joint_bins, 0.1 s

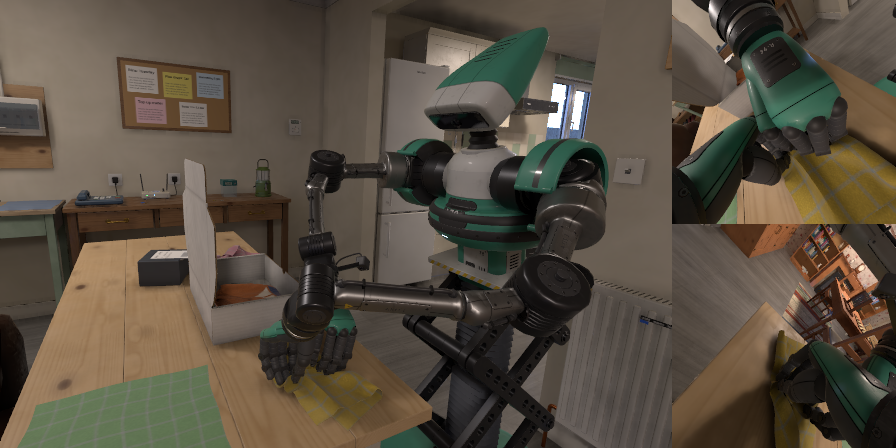R joints 101 14 -114 83 111 -29 -36, 505 107 816, 15 2 -99, 1 100 2, 0, tips 12 45 124, 20 55 125, 1 52 127, -12 47 122, -28 49 109. L joints 65 27 -51 65 88 -79 -67, 579 111 815, 0 0 -100, 0 100 0, 0, tips 14 -47 120, 17 -59 125, 3 -56 125, -12 -52 121, -28 -54 109. Torso joints 220. Base. Camera 796 638 1205, -47 -86 -21, -88 47 3

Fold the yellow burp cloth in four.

130 129 129 130 128 127 130 0 128 128 128 128 128 128 128 128 128 128 128 128 128 128 128 128 129 129 131 128 127 130 0 128 128 128 128 128 128 128 128 128 128 128 128 128 128 128 128 128 128 128
